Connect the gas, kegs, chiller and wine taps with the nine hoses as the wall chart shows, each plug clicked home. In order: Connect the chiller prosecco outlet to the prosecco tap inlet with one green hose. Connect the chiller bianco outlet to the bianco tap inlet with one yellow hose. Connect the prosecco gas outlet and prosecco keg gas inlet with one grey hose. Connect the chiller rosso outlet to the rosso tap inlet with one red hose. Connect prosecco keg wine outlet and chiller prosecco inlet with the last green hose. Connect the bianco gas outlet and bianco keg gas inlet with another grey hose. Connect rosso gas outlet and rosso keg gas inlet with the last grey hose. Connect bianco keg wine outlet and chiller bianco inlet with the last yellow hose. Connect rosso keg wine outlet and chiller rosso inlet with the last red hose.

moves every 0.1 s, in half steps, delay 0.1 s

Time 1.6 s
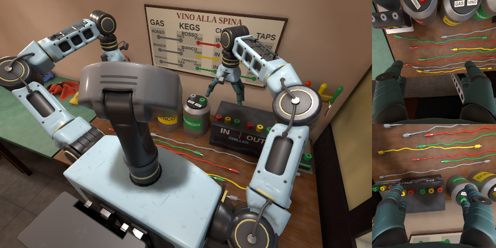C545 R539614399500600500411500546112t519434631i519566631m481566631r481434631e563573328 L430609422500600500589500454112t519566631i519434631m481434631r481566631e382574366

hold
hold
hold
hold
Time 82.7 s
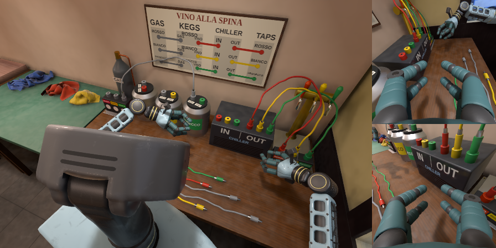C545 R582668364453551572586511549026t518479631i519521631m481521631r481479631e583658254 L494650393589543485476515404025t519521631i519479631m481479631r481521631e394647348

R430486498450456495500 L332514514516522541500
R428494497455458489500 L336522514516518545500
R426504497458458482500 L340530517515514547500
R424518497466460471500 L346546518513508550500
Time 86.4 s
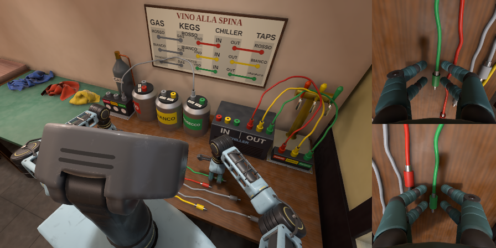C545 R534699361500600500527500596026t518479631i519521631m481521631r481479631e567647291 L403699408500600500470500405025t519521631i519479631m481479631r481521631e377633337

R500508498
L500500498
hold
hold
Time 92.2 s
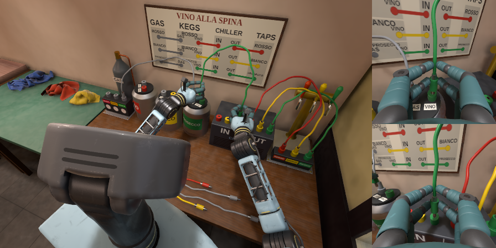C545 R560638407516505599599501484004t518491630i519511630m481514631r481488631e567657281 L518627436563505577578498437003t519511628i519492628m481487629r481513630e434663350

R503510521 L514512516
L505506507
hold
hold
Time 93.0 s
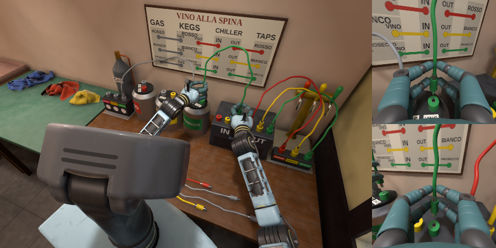C545 R561639411515502599599500485004t518491630i519511630m481514631r481488631e565657283 L520629439563502577577499437003t519511628i519492628m481487629r481513630e435663350

hold
hold
hold
R499504496 L498502498
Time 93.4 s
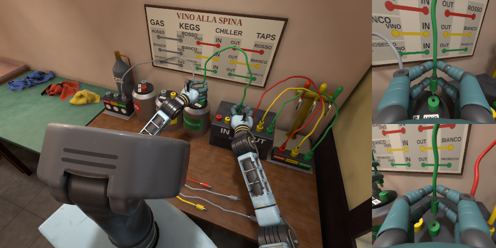C545 R561639411515502599599500485004t518491630i519511630m481514631r481488631e565657283 L520629439563502577577499437003t519511628i519492628m481487629r481513630e435663350

R497512493 L499506496498500498500
R497522492498500500500 L497514495496500497500
R497528490 L497520495496500497500
R499532492 L499526496
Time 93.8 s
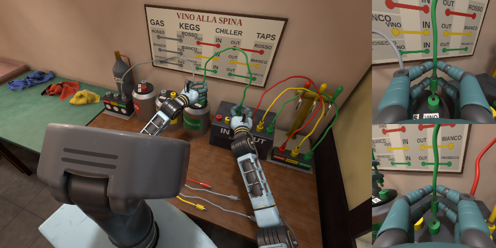C545 R561642410515502599599500485004t518491630i519511630m481514631r481488631e564659281 L520631439563503577577498437003t519511628i519492628m481487629r481513630e435664349

R499532494 L501530496
R500532498 L500530498
R500532500 L500532500
R502530502 L502532502
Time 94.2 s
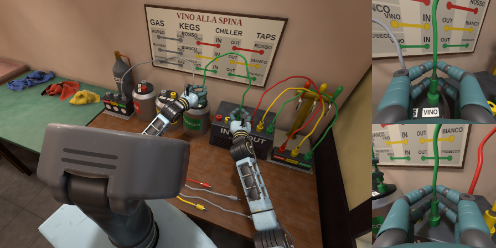C545 R561647410515502599599500485004t518491630i519511630m481514631r481488631e562661280 L520636439563503577577497437003t519511629i519492628m481487629r481513630e435665347

R503536505 L503538507
R505534507 L503534508
R505536507 L503536508
R505534509 L504536511
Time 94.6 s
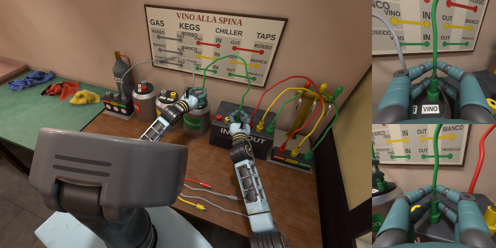C545 R560649409514501599599499486004t518491630i519511630m481514631r481488631e560662281 L520638438563501577577497437003t519511629i519492628m481487629r481513630e435666346

L504532511
R503516505e511498496 L503516507496500501500
R502506500 L502506500
R502504500 L504504499m500533480
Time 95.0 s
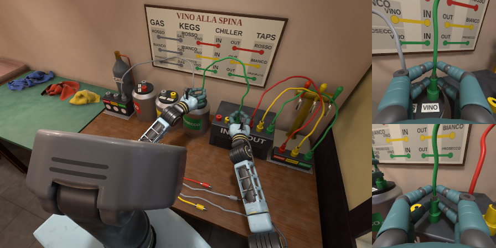C545 R560650410514501599599499486004t518491630i519511630m481514631r481488631e560661281 L519639439563501578578497437003t519511629i519492628m481486630r481512630e435666346

hold
hold
hold
R502502498t500519490i500471482m500467480r500532480 L507502497t500483492i500523486m500530483r500471483
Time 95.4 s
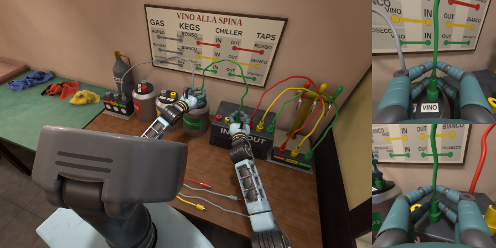C545 R560650410515502599599499485004t518491630i519511630m481514631r481488631e561661280 L519639439563502578578497437003t519511629i519492628m481486630r481512630e435666346

R502498498t500507496i500485492m500481491r500518491 L504498499t500494497i500509495m500516492r500486493
R503498496t500493500i500503499m500499498r500499498 L502498500t500507502i500491502m500498500r500504500
R505498495t500488501i500510501m500506500r500492500 L498498502t500512502i500484503m500491501r500511501
Rt500487502i500512502m500507500r500491500 L498498502t500514503i500482504m500490502r500513502
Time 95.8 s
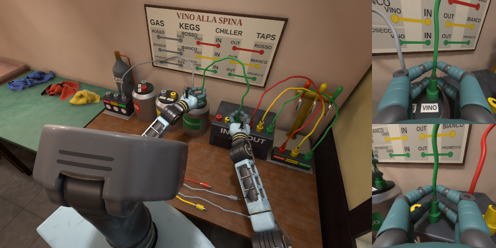C545 R561650410515503599599500485007t518489629i519512629m481515631r481486631e562661280 L519638439563503577577497437007t519513629i519490628m481484630r481514630e435666346

Rt500492502m500507501r500492501 Lt500509501i500488502m500490501
Rt500498501i500504501m500503501r500496501 L496496497t500503501i500495501m500496501r500505501
Rm500501500r500499500 Lm500499500r500501500
Ri500499500r500501500 Lt500499500i500501500m500501500r500499500
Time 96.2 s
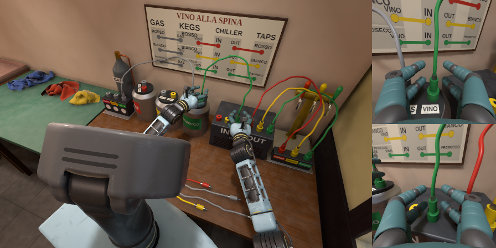C545 R561650409515503599599500485027t518479631i519521631m481521631r481478631e562661280 L519638440563503577577496437033t519524631i519476631m481475631r481525631e434666346

hold
hold
hold
L500500498
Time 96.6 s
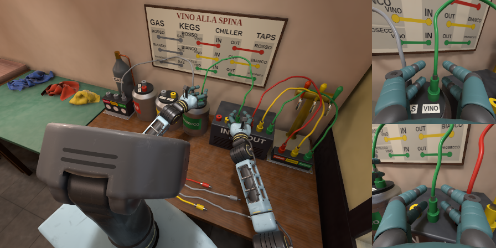C545 R561650409515503599599500485025t518479631i519521631m481521631r481479631e562661280 L519638440563503577577496437031t519524631i519476631m481476631r481524631e434665346

hold
hold
hold
hold
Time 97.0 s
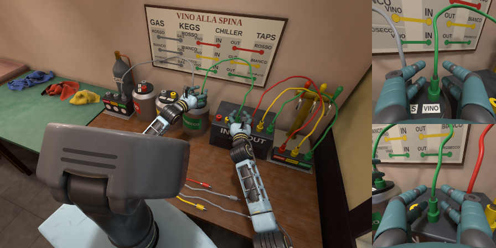C545 R561650409515503599599500485025t518479631i519521631m481521631r481479631e562661280 L519639440563503577577496437031t519523631i519476631m481476631r481524631e434665346

hold
hold
hold
hold
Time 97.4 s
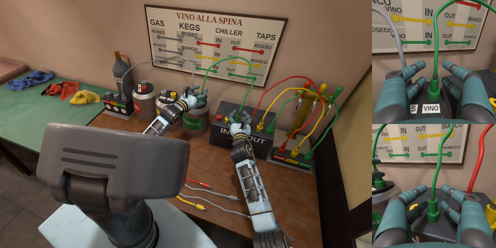C545 R561650409515503599599500485025t518479631i519521631m481521631r481479631e562661280 L519639440563503577577496437031t519523631i519476631m481476631r481524631e434665346

hold
hold
hold
R498496484 L490496486t500499500m500501500r500499500
R494494469498502500500 L481494475t500494499i500508498m500509498r500491498e479506493
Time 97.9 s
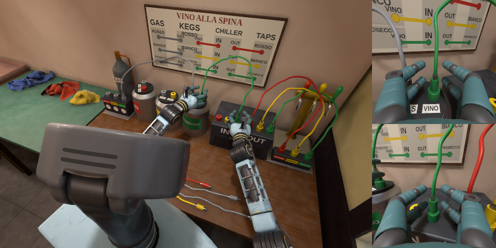C545 R561650409515503599599500485025t518479631i519521631m481521631r481479631e562661279 L519639440563503577577496437031t519523631i519476631m481476631r481524631e434666346

R488488446494506501500 L472490459t500497500i500503500m500503500r500497500
R478484426485514506500 L465486450t500493498i500511497m500511497r500489497
R470480413474526510500e496518475 L465488446t500501501i500499501m500499501r500501501
R463478406463536515500e476514497 L469488449
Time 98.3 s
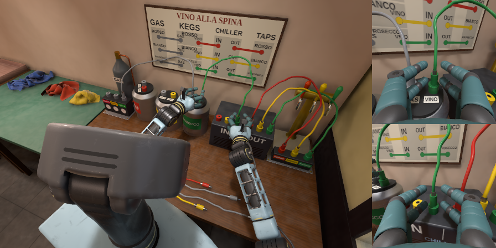C545 R559648400520508598598500480025t518479631i519521631m481521631r481479631e563665274 L514637434563503577577496437019t519518630i519483630m481483630r481517630e428668342

R463480406455542516500e460506522 L476492454502502500500t500503501m500496501
R469484407449544517500e452500537 L484496459502506502500
R490492402449536515500e467498530 L492504460501512508500
R515500395452524513500 L496510457500518516500r500501500
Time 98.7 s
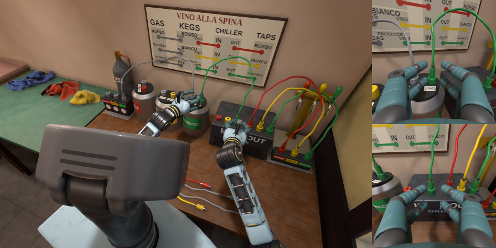C545 R554646385539534586591501458025t518479631i519521631m481521631r481479631e557666277 L510636426565503576576497435025t519521631i519480631m481480631r481520631e422669339

R547512388458506510500 L501518450500526526500
R572522381462492509500 L506524444501532533500
R589528376465482507500e561512412 L509528441500538538500
R597530373467478505500e568506397 L509530441500540540500
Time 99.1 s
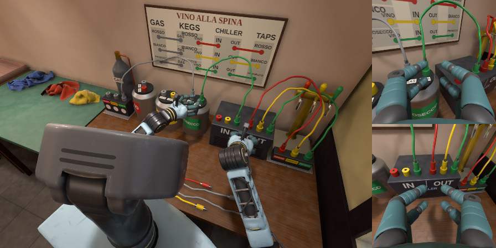C545 R562648366538555574590496456025t518479631i519521631m481521631r481479631e563668268 L511640418574513566566508425025t519521631i519480631m481480631r481520631e410662344

R601530373469476506500e565498388 L509532441498542540500
R601532373469474506500e557492387 L507534440498542540500
R599532373469474506500 L507534440498542540500
R599532373469474506500 L506534442498540542500
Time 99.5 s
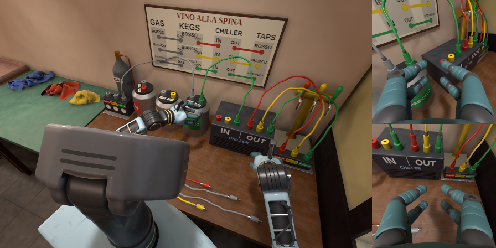C545 R578654345526569568595493471025t518479631i519521631m481521631r481479631e572667249 L512646408582531548543521412025t519521631i519480631m481480631r481520631e400649351

R601532373469474506500 L508532443500540542500
R599530375469474506500 L508530443500542540500
R592528384471476504500 L508528445498540538500
R582524399473480504500 L507524453499534534500
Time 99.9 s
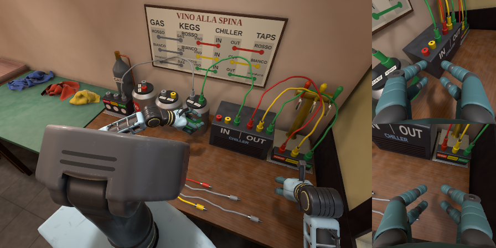C545 R595660324514581558599492487025t518479631i519521631m481521631r481479631e576664232 L514652398581551529516528405025t519521631i519480631m481480631r481520631e400643356

R562520422479484503500 L506518462498526526500
R542514446486490502500 L504514474499518518500
R523508467
R511502483 L499502494
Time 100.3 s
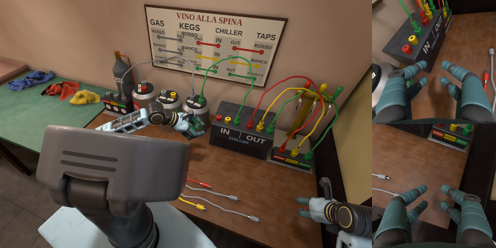C545 R604664312508587550600493497025t518479631i519521631m481521631r481479631e578661226 L515655392576562517498528404025t519521631i519480631m481480631r481520631e403642359

hold
hold
hold
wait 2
R498498500
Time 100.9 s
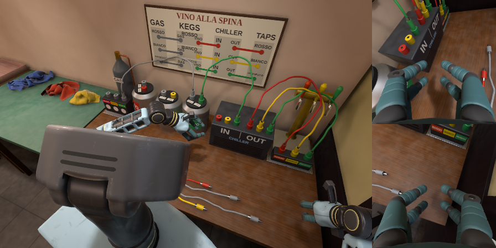C545 R605664310508587549600493497025t518479631i519521631m481521631r481479631e578661226 L515656392576563516497528404025t519521631i519480631m481480631r481520631e403642359

R496498499
hold
R498500500
hold
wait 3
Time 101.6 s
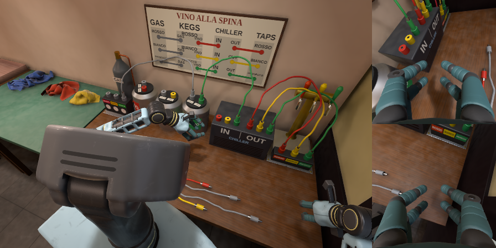C545 R605664311508587549600493497025t518479631i519521631m481521631r481479631e578661226 L515656392576563516497528404025t519521631i519480631m481480631r481520631e403642359

B500505502
B500513506
B499522510
B499530514
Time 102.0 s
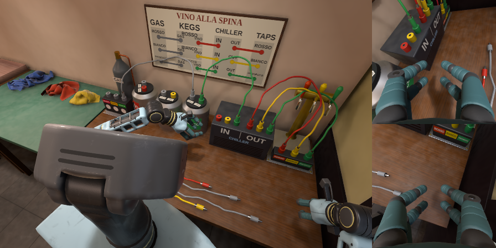C545 R601664315507587549600493499025t518479631i519521631m481521631r481479631e574661230 L509655394575563518499528404025t519521631i519480631m481480631r481520631e397642360

L492500501 B498539518
B498547522
B497553525
B497557527
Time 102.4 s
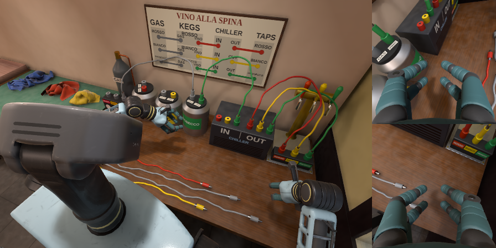C545 R579664332504587549600493505025t518479631i519521631m481521631r481479631e559661246 L483656406574563522505528404025t519521631i519480631m481480631r481520631e374642364

B497562529
B497565530
B496568531
B496568532
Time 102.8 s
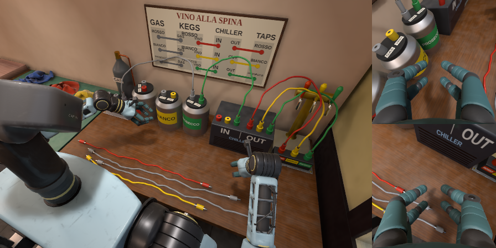C545 R547664355499587549599493514025t518479631i519521631m481521631r481479631e535661267 L445656419572563529513528405025t519521631i519480631m481480631r481520631e340642368

B496568532
B497566531
B497563529
B497559527
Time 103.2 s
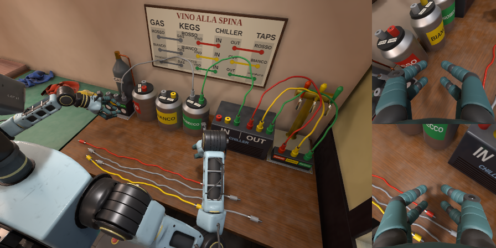C545 R512664375495587549597493523025t518479631i519521631m481521631r481479631e508661286 L404656429569563536522528407025t519521631i519480631m481480631r481520631e305642368

B497554525
B498548523
B498541519
B499533515
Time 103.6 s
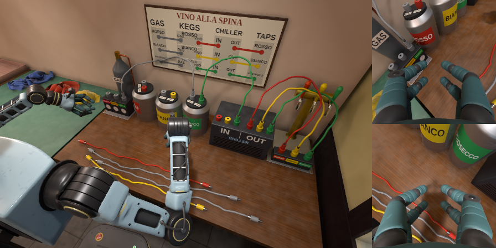C545 R485664387492587548595492530025t518479631i519521631m481521631r481479631e487661298 L373656434566563540529528408025t519521631i519480631m481480631r481520631e279642366

B499524511
B500515508
B500507504
hold
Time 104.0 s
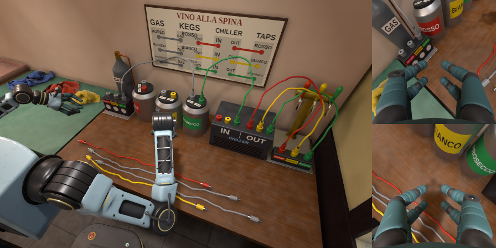C545 R475664391490587548594493532025t518479631i519521631m481521631r481479631e480661303 L362656435565563542531528409025t519521631i519480631m481480631r481520631e270642365

hold
hold
hold
hold
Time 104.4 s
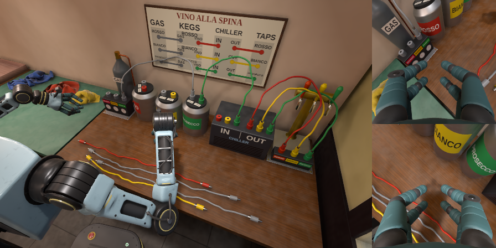C545 R476664391490587548594493532025t518479631i519521631m481521631r481479631e480661303 L363656435565563542531528409025t519521631i519480631m481480631r481520631e270642365

R509502491498496498500 L501504492499504504500
R523508479496490497500 L506510485499508508500
R548516461491482493500e519478464 L514520472497514518500
R571524446487474490500e530464448 L518530460496520526500
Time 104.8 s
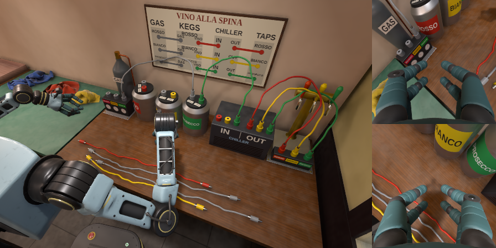C545 R479665389489588546592492537025t518479631i519521631m481521631r481479631e481660300 L364657433564566539526529408025t519521631i519480631m481480631r481520631e271642366

R595530429484464487500e531458442 L526538447493528535500
R611534419482458485500 L529548440492534541500
R618538412480454483500e528450444 L532552436491536545500
R621540409478454483500e530446450 L532554434491538545500
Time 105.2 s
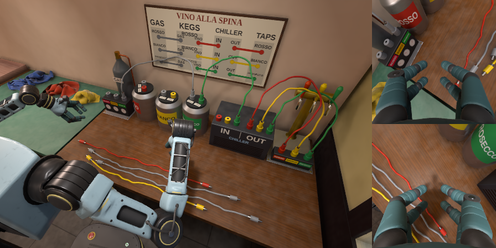C545 R496671376487593535581490558025t518479631i519521631m481521631r481479631e485653290 L368665424553580526503529404025t519521631i519480631m481480631r481520631e276642371

R621540409479454481500e526448459 L532552432491538545500
R621538409479454481500 L532552432491538545500
R621538409479452481500 L532554432491538545500
R621540407477452480500 L532554432491536545500
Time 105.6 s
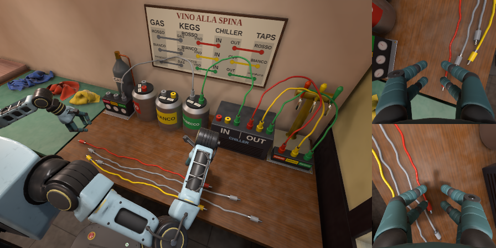C545 R517678361489597520561490578025t518479631i519521631m481521631r481479631e489645284 L374675412535593512476521405025t519521631i519480631m481480631r481520631e286644378

R621542407477454480500 L532556432491536545500
R616542410477456480500 L532556434491536545500
R603544418480460483500 L529556442492532539500
R587542432484466486500 L521552451495526534500
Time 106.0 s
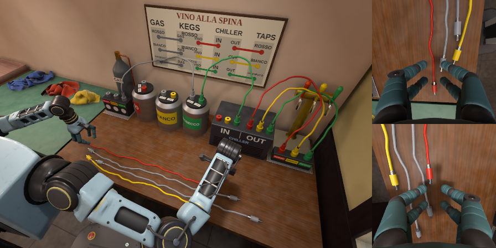C545 R537686346495600506538496592025t518479631i519521631m481521631r481479631e492640283 L379685401511599502453507412025t519521631i519480631m481480631r481520631e300645383

R560538452488476488500 L513544466497518522500
R537530469491484491500 L507534479498512514500
L502522488
hold
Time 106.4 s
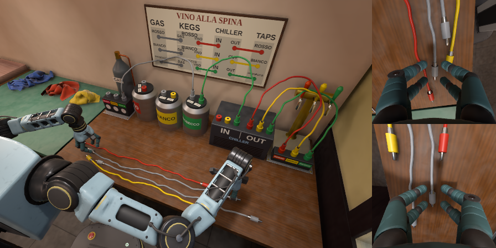C545 R545691339499600501527500596025t518479631i519521631m481521631r481479631e493638283 L381691397500600500445500417025t519521631i519480631m481480631r481520631e306647383

R501502496
hold
hold
hold
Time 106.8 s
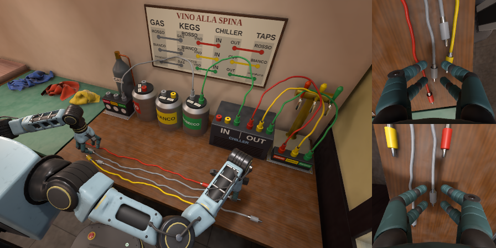C545 R546692339500600500527500596025t518479631i519521631m481521631r481479631e493638283 L381692397500600500445500417025t519521631i519480631m481480631r481520631e306647383

hold
R496496499
L496498499
R496496499
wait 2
R498506498500496500500 L502508498500492500500
R499516496500494500500 L505518497500484500500
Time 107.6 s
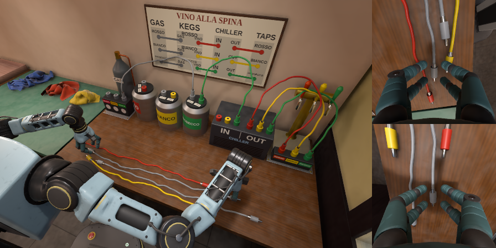C545 R546692339500600500527500596025t518479631i519521631m481521631r481479631e493638283 L380692397500600500445500417025t519521631i519480631m481480631r481520631e306647383

R499530494500492500500 L507532497500478500500
R499540494500492500500 L507540497500480500500
R499540496 L505540497500486500500
R498534498500496500500 L502534498
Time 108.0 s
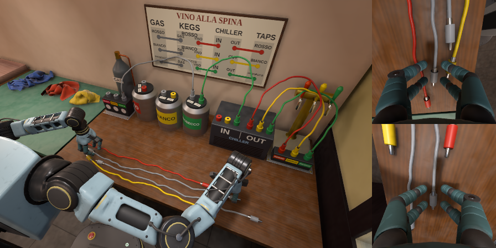C545 R546697338500600500522500598025t518479631i519521631m481521631r481479631e492639283 L382697397500600500455500411025t519521631i519480631m481480631r481520631e307650382

L498522498
R496508497
hold
hold
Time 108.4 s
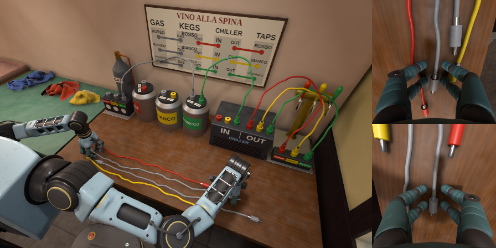C545 R546701338500600500521500598025t518479631i519521631m481521631r481479631e492640284 L382701397500600500456500410025t519521631i519480631m481480631r481520631e307651381

hold
R500498500500506500500t500506500i500495500m500494500r500505500 L496500497500506500500t500495500i500505500m500506500r500495500
R500498502500510500500m500490500 L496500497500510500500m500510500
Rt500506500i500495500m500490500r500505500 Lt500495500i500505500m500505500r500495500
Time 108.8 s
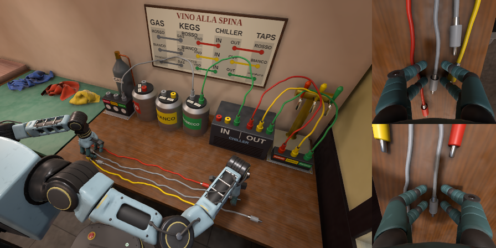C545 R546701338500600500523500597021t518482631i519519631m481519631r481481631e492640284 L382701396500600500455500411022t519519631i519481631m481482631r481519631e307651381

Rt500506500i500495500m500495500r500505500 Lt500495500i500506500m500505500r500494500
Ri500495500m500501500r500501500 Lt500495500i500505500m500499500r500499500
Rt500505498i500493497m500493497r500508497 Lt500497500i500503500m500501500r500498500
R498494500t500513494i500480491m500477490r500523490 L498496500t500491496i500514494m500516493r500484493
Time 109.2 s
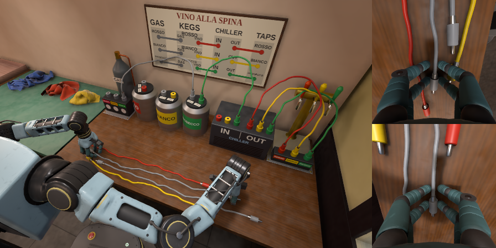C545 R546701338500600500525500597009t518488631i519513631m481514631r481483632e492640284 L382701396500600500452500412010t519513631i519487631m481485631r481516632e307651381

R498486500t500519490i500472484m500468483r500532483 L498488500t500483491i500526486m500529485r500471485
R498466498t500513494i500480490m500476488r500524489e505486495 L498470500t500481489i500529482m500533481r500467481
R498448498m500476488 L498452498t500486493i500521488m500526487r500474487
R496438497 L498438498t500485492i500523487m500528485r500473485
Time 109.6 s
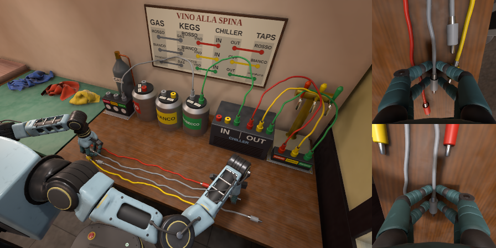C545 R546698339500600500525500597004t518490630i519510630m481512631r481485631e493638283 L382698396500600500452500412004t519510630i519490630m481487631r481514631e307649382

R498436498 L498436498t500484492i500524486m500529484r500472484
R498454498 L498454500r500471484
R498474498
Rr500523489
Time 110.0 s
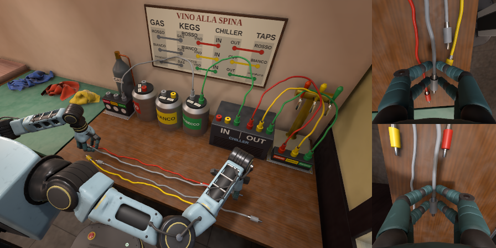C545 R546689338500600500525500597004t518490630i519510630m481512631r481485631e493637283 L382689396500600500452500412004t519510630i519490630m481487631r481514631e308647384

hold
hold
R491490509504504503500t501515493i500477488m500473486r500527487 L493492503499498494500t500481490i500528483m500533481r500467481
R485478522507506507500t501521488i500469480m500465477r500535478 L489484508497496490500t500479488i500531479m500536477r500464477
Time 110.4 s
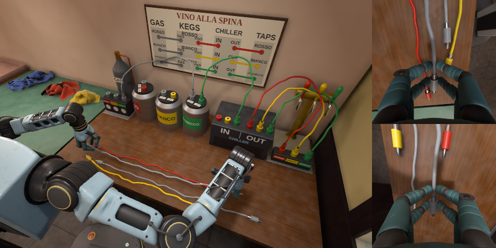C545 R546688339499600500526500597004t518490630i519510630m481512631r481485631e493637283 L382688397500600500453500412004t519510630i519490630m481487631r481514631e307647384

R473458545514512512500t501522487i500468479m500464476r500536477 L479468519493490479500
R462442563519516519500m500463476 L469456530490484470500i500532479m500536476e439488491
R449424586526522526500r500536477 L460442541488478460500
R441410600530526531500 L455434548485476453500
